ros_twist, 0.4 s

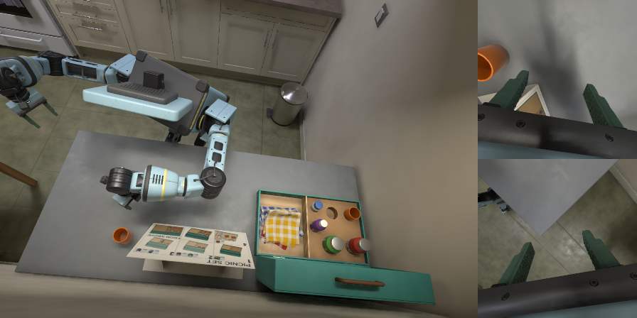R 460 -389 184, 3 24 -97, 99 -16 -1, 72. L 553 132 143, -1 0 -100, -100 8 1, 82. Base. Camera 655 507 1111, -44 -9 -90, -45 88 13

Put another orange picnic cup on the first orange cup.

right_twist: {linear: {x: 0.000, y: 0.000, z: 0.000}, angular: {x: 0.00, y: 0.00, z: 0.00}}
right_gripper: {position: 0.072}
left_twist: {linear: {x: 0.000, y: 0.000, z: 0.000}, angular: {x: 0.00, y: 0.00, z: 0.00}}
left_gripper: {position: 0.082}
cmd_vel: {linear: {x: 0.032, y: -0.087}, angular: {z: -0.134}}
